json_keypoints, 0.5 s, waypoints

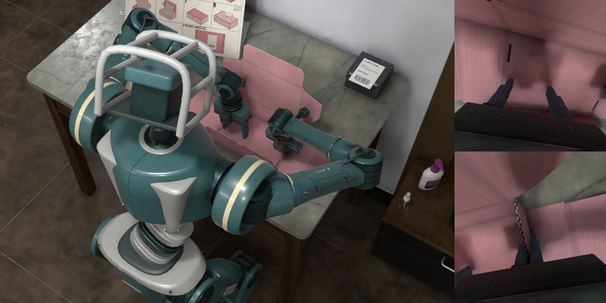R 447 -120 17, 30 -1 -95, -2 -100 0, 3. L 416 58 21, 2 -7 -100, -3 -100 7, 67. Base. Camera -570 -594 1569, 48 33 -82, 55 -83 -1
{"right": {"points": [410.5, -118.4, 131.9, 446.9, -108.3, 17.4, 446.4, -130.9, 17.5]}, "left": {"points": [412.6, 66.8, 140.7, 414.4, 14.6, 24.2, 416.6, 101.6, 17.9]}, "base": [0.0, 0.0, 0.000]}

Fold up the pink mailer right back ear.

{"right": {"points": [413.0, -119.7, 124.3, 448.0, -109.6, 9.4, 447.5, -132.9, 9.5]}, "left": {"points": [427.5, 154.0, 155.7, 433.9, 97.2, 47.6, 436.2, 141.0, 34.5]}, "base": [-0.9, -0.1, 0.000]}
